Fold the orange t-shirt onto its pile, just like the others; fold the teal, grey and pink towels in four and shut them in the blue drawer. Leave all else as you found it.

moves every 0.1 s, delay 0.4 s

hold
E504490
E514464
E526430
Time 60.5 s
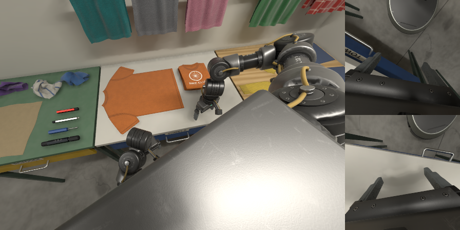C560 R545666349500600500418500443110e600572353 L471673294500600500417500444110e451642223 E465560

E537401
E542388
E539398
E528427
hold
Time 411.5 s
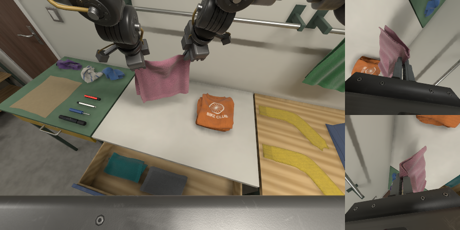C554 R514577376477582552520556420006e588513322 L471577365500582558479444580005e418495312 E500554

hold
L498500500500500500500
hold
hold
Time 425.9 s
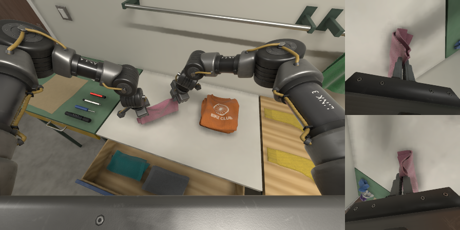C554 R503643380475591532538540417006e570555333 L463644361499591542462461584005e412544330 E500554

R494483513498504499500 L493489518497503499500
R496484512498504499500 L494490517498504499500
R496485511498504499500 L495492516498504499500
R498491507 L497495510
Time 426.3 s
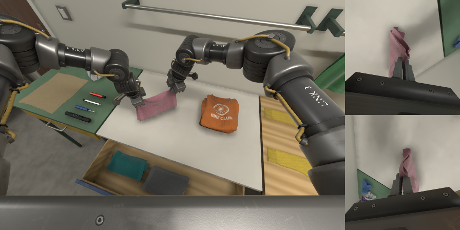C554 R499634388479594527537533413006e560550333 L458637371503593537463466587005e407540328 E500554

L499498504
hold
hold
hold
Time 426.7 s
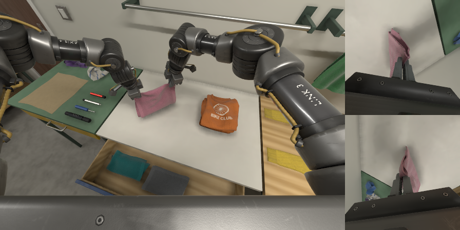C554 R498628392481595525533530410006e551547332 L456633377506594534467470589005e405538327 E500554

hold
hold
L499500499
L500500499
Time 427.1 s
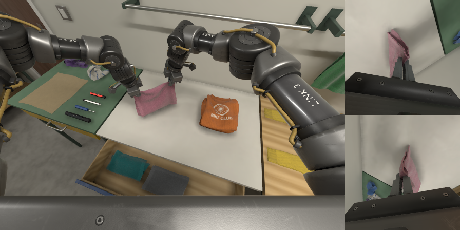C554 R497627394482595525532529410006e549547331 L456632379506594533468471590005e405538327 E500554

L500500499
hold
hold
hold
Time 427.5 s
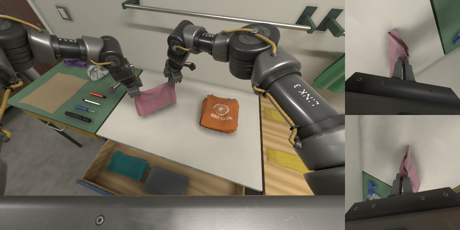C554 R497627394482595525532529410006e550547331 L456632379506594533468471590005e405538327 E500554

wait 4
R500499499501502501500 L499496502501502501500e500494499
R500498499502503501500 L498493504502504501500e500492499
R501497499503504501500 L498491505502505501500
R501498499503505501500 L498492504502504501500
L498494503502503501500
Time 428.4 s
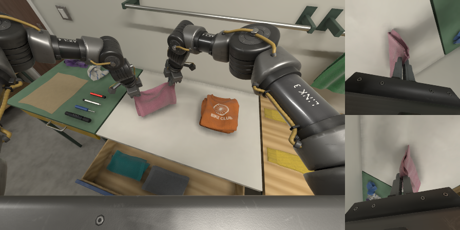C554 R497627394482595525532530410006e549547331 L455632379506594533468470590005e405538327 E500554

hold
hold
R500499500
hold
